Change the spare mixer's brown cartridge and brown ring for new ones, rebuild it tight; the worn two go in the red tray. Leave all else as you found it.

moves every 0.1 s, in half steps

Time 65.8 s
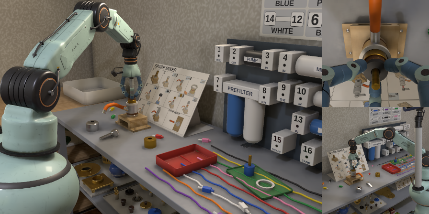C517 R465597627500600500488500599028t500478646i520511646m482510646e440505549

R500488500
R500472500
R500456500
R499450499
R499458490
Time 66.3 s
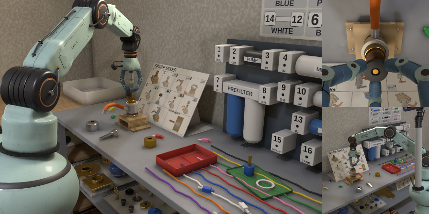C517 R465589627500600501488499599028t500478646i520511646m482510646e440502547

R501478467500496500500
R504500441499494498500
R505522415499490499500
R507538396499486501500
R505546391499486501500
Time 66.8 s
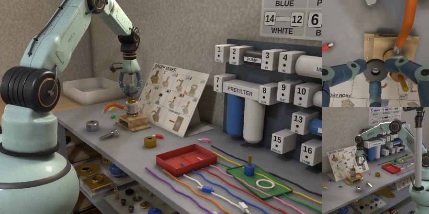C517 R466591609500600500480500598028t500478646i520511646m482510646e440488535

R505552391500484500500
R505558394500482500500
R505562394497482500500
R505566397497484500500
R506570401500484500500
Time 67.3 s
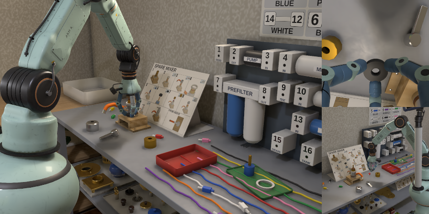C517 R467607579500600500465499594028t500478646i520511646m482510646e443481525

R504576408500484500500
R504580417499486499500
R504576444497492500500
R500568470497496500500
R501552489
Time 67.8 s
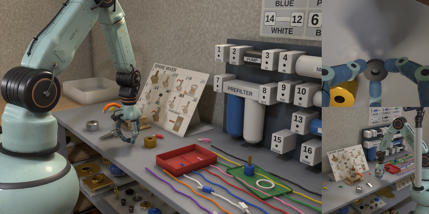C517 R468628561499600500455500589028t500478646i520511646m482510646e450487528

R500534497
R500518500
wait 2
Rt500504499i495497498m505497498
Rt500500501i499500500m501500500
Rt500498500i502501500m498501500
Rt500495500i503502500m497502500
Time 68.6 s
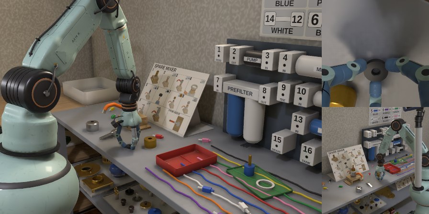C517 R468632561500600500455500589030t500478647i521512646m481511646e452490530

Rt500495500i504502500m496502500
Rt500496500
Rt500496500i504502500
Rm497501500
R500490500
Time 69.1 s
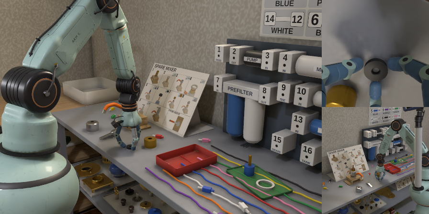C517 R468632561500600500455500589038t500472646i524514646m478513646e452490530

R500468503i502501501
R499442517500502500500i500500501m498501501
R498426540500506500500t500500501
R496420565500510500500
R496422583501514501500
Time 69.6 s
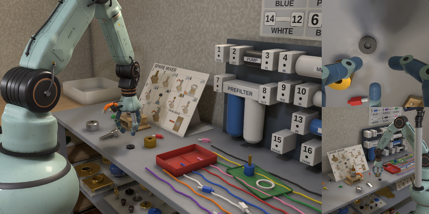C517 R468617569500600500459500591042t500471647i525514647m475514647e445482525

R496426592501516502500
R495430595500516500500
R494434599500516500500
R494440602500516500500
R495442606501516501500
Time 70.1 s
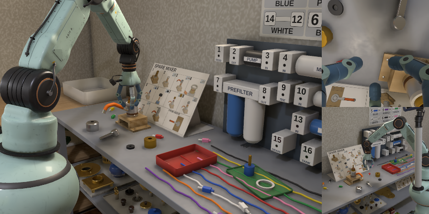C517 R466597596500600500474500596042t500471647i525514647m475514647e441484530

R496446605501516501500
R495452603500514500500
R494462602500512500500
R496478586501510499500
R498498558503506500500
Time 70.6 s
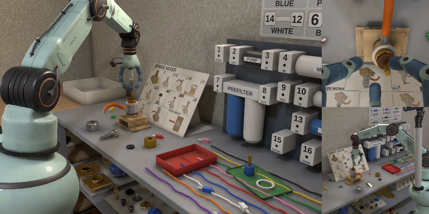C517 R465586623500600499486501599042t500471647i525514647m475514647e439497543

R499506533
R501506513
hold
R500500500
R500498500500502500500
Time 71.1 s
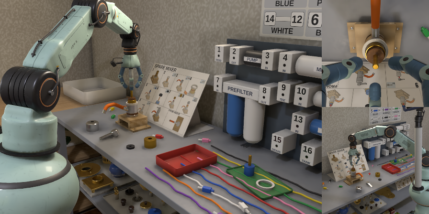C517 R464586627500600500487500599042t500471647i525514647m475514647e439502546

hold
hold
R501516501t500505500i496498500m505498500
R501530501
R500536500t500506500i495498500m505497500
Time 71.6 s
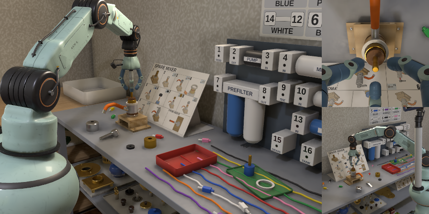C517 R465590627500600500488500599035t500475647i523513647m478513647e440503547

R500534500t500505500i495497500m505497500
R500526500t500501500i499499500m501499500
R500518500t500507497i492495496m509495496
R500508500t500501500i498499500m501499500
hold
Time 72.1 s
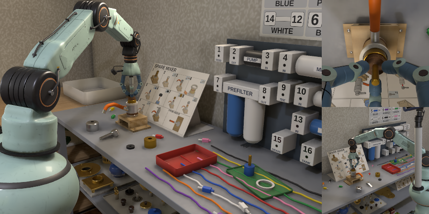C517 R464596627500600500488500599021t500482645i516509645m485509645e440505548

hold
hold
Rt500505500i496498500m505498500
Ri496497500
Rt500505500i495497500m505497500
Rt500505500i495497500m505497500
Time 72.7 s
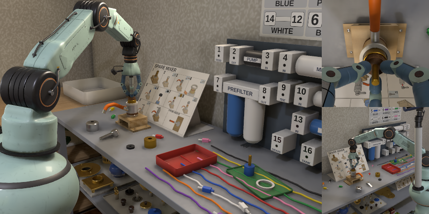C517 R464596627500600500488500599016t500485647i514508647m487508647e440505548

Rt500505500i495497500m505497500
Rt500505500i495497500m505497500
Rt500501499i499499499m502499499
Rt500512493i485491490m515491490
R500502500t500523485i472484477m528484476
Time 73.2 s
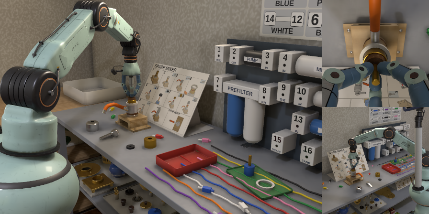C517 R464596627500600500488500599006t500489646i510505647m491505647e440505548

Rt500530479i465480467m535480466
hold
R500494500t500528480m533481468
R500486500t500525482i468480470m531482472
R500468500t500520487i473483478m525486480
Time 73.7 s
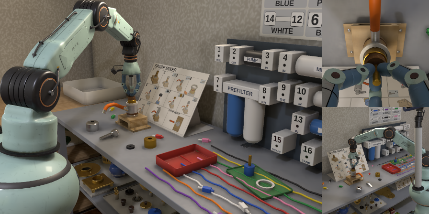C517 R464594627500600500488500599003t500491645i509506646m493504645e440504548

R501450499t500519488i474484479m524486481
R503442492
R507444478
R522454446
R537466414
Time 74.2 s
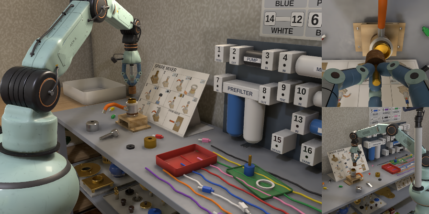C517 R467581621500600500488500599003t500491646i509506646m493504646e440495541

R546478395t500521487i472483477m526486479
R550490387t500524484i469481473m529484475
R550500384t500526482i467479469m532483471
R550504384499502499500t500527480i466479466m533482469
R551510386
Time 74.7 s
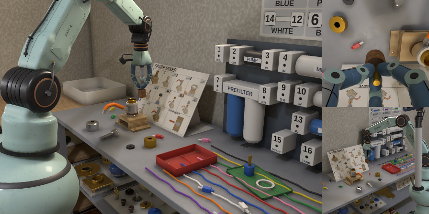C517 R481578591500600501489499599003t500491645i509506646m493504645e443478521

R551514386
R550518387
R548520388
R550524387497502500500
R550528387
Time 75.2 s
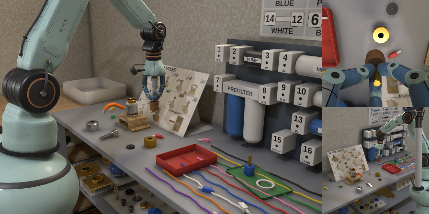C517 R495584559500600501490499599003t500491645i509506646m493504645e445471506

R547532390
R548536391
R548542391
R548550394499502499500t500527481i466478466
R544562405
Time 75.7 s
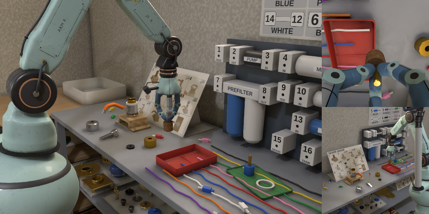C517 R508595529499600501490499600003t500491645i509506646m493504645e452472499

R538570416
R525564443
R513554470
R506532489
R502510499
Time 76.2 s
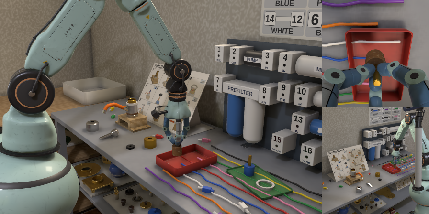C517 R514610515499600501491499600003t500491645i509506646m493504645e463478498

Rt501525483i468478469m531484473
Rt501519488i474481478m525488481
R500504503t501519489m525488482
R494518502501500504500
R490532504501500507500t501520488i473483478
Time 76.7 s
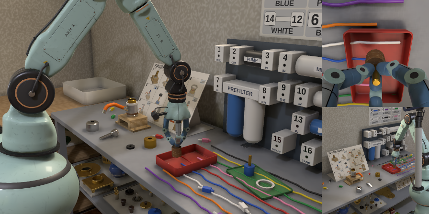C517 R513612516498600501491499600004t500490646i510505646m493505646e465479498

R491542502502500506500
R496546501t501521486i472483476m525487480
R500538500t501523485i468484474m525484479
R500526500t501523485i467486473m523483479
R500514500t501521486i467488474m520482481
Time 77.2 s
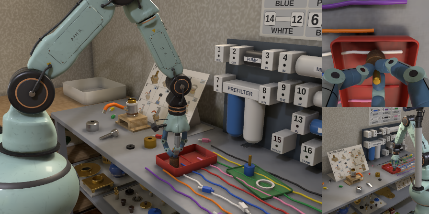C517 R512622516496600502491498600004t500491645i513501646m497507645e471485501

Rt501519488i468490477m517482484
R499504498t501522486i465488473m520480480
Rt501524484i462487469m523478477
Rt501520488i468488477m520482482
Rt500507496i488496494m507493495
Rt500499500i501500500m499500500
Rt500497500i502501500m497501500
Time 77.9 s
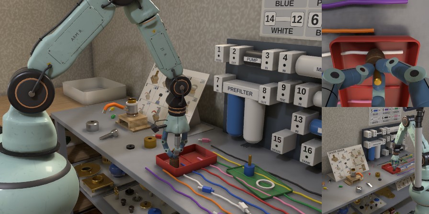C517 R512622516496600502491498600006t500490645i514502646m496508645e471485501

Rt500495500i504502500m496502500
Rt500481501i512511500m481508501
Rt500470501i522518500m468513501
Rm473511501
Rt500487500i512509500m484506500
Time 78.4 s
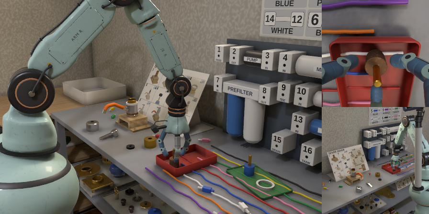C517 R512623516496600502491498600050t500465647i529514647m473517647e471485501

Ri504504500m495502500
R500496500
R500478500
R501458499
R503446500
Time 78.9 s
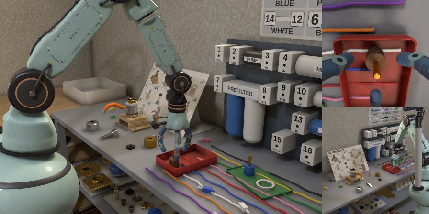C517 R512619516496600502491498600068t500458647i536520647m464521647e468482500

R499444508
R490440531
R477438555
R467444577499500498500
R461450595
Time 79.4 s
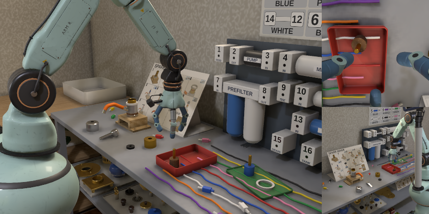C517 R508601527497600501491499600068t500458647i536520647m464521647e457474500

R458460604
R455468606
R455474606501498502500
R455478606500498500500
R456482608
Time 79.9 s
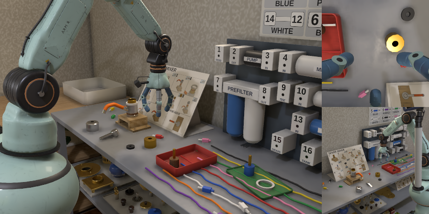C517 R495592556498600500490500599068t500458647i536520647m464521647e449474509

R455486609501498499500
R454490608
R454490608
R453494610
R453498610
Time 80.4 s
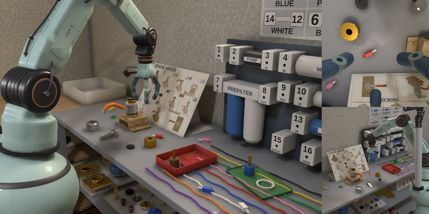C517 R482589586499600500489500599068t500458647i536520647m464521647e446480522

R454502608501498499500
R454504608
R455510609
R457518605
R460530594500498500500
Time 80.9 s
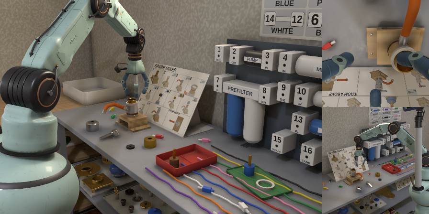C517 R469591616500600500488500599068t500458647i536521647m464521647e442495541

R468540576
R482548546
R493550517
R500542503
R501530501
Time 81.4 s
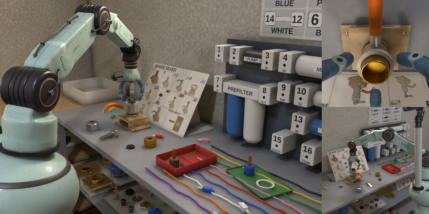C517 R464603627500600499488501599068t500458647i536521647m464521647e441509550

R501518499
R502506499
hold
hold
Rt500506500i495497500m505497500
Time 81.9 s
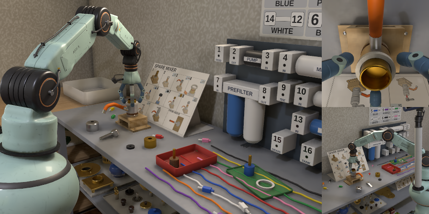C517 R465606627500600500488500599067t500458647i536520647m464521647e441509551

R499498498t500502500i498499500m502499500
Rt500505499i493496499m506496499
Rt500505500i495498500m504497500
Ri496498500
Rt500504500i499500500m504498500
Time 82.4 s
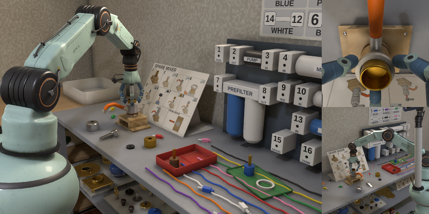C517 R464605627500600500488500599054t500465647i530517647m470518647e441509550

R500496500t500502499i497498499m503498499
R500488500t500505499i492495498m507496498
R500472500t500508497i487493496m511493496
R500458500t500509497m511493496
R500450497500498500500
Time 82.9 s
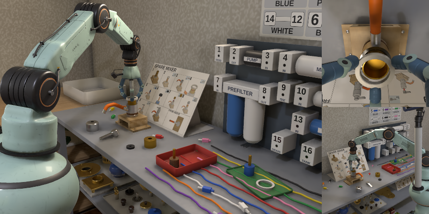C517 R465598627500600500487500599051t500466646i529517646m471517646e440506549

R501452492500496500500t500508498
R500464473500492500500
R500480449500486500500i489493496
R502504421500476500500
R502526402500468500500
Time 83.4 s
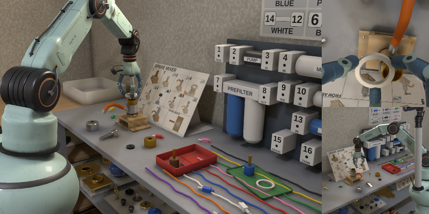C517 R465594613500600501472499596051t500466646i529516646m471517646e440494540

R502544397499462499500
R503558401499460499500
R502570408497458500500
R502578415497460500500
R502588429500462500500
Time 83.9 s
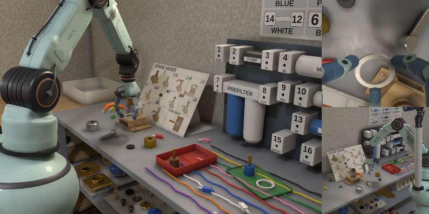C517 R466612587500600500438500579051t500466646i529516646m471516646e442486531

R502594445500468500500
R501584467499478499500
R501570486499486498500
R499550496
R500532500
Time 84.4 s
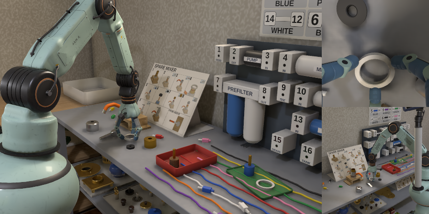C517 R466630581501600500427500568051t500466646i529516646m471516646e447495537

R500516500
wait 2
Rt500504499i495497499m506497499
Rt500501500i500500501m501500500
Rt500498500i502501500m498501500
Rt500496500i504502500m496502500
Rt500495500i506504500m495503500
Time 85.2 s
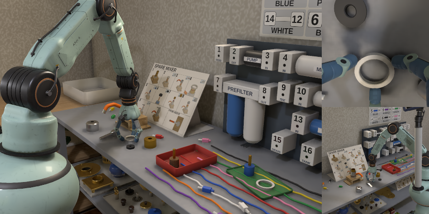C517 R466632581501600500427500568056t500463646i530517646m469517646e448496538

Rt500495500i507504501m495503500
Rt500495500i507504501m495503500
Rt500499500i506504501m496503500
R500488500i506504501m499501500
R499468501500502500500i506504501
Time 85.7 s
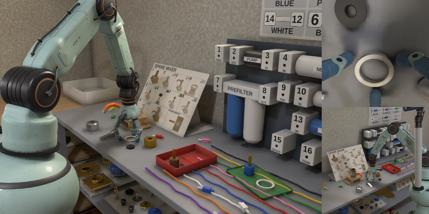C517 R466631581501600500427500568069t500458646i537521646m463521646e448495538

R498440510500510500500i500500501m501499500
R499418523500518500500i498498500
R499408541500526500500i497498500
R499408559500534503500
R498414576500540503500
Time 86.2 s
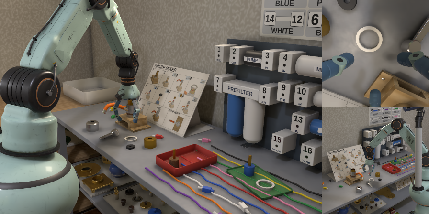C517 R466612588501600500439500579068t500459646i537521647m464520646e443486532

R497424588500542500500
R498434595500540500500
R498444603500540500500
R498462600500536500500
R498482592501528501500
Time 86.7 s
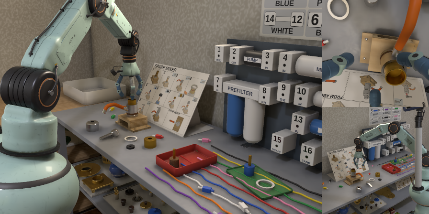C517 R465592616501600499477501597067t500459646i536521647m464520646e440494541

R498506571501520502500
R500530543501512499500
R502546520501508499500
R501554507
R500556500
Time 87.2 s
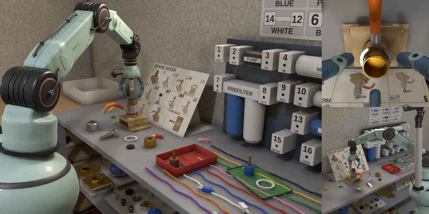C517 R465599627500600499488501599067t500459646i536521647m464520646e440507549

R500554500
R500548500
R500538500
R500524500
hold
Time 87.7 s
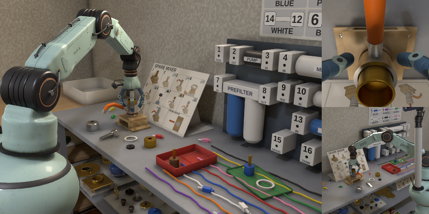C517 R464612627500600500488500599067t500459646i536521647m464520646e441512552

hold
hold
Rt500511501i489494500m510495501
Rt500512501
Rt500511500i490495500m510495500
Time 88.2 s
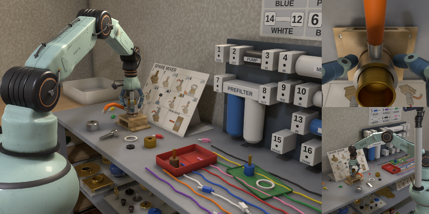C517 R464612627500600500488500599052t500467647i529517647m470517647e441512552

Rt500507497i491495497m508495497
Rt500515494i480488491m518489492
Rt500523490i471482484m527484486
R500498500t500523490i471482484m528484486
R500492500t500523490m528485486
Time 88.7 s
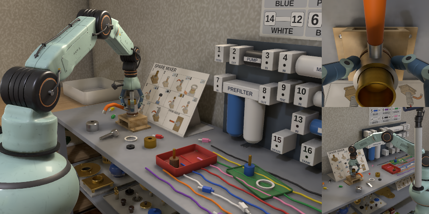C517 R464612627500600500488500599048t500468646i528516647m472515646e441512552

R500476500
R500458500
R500444500
R500434500
R500432500
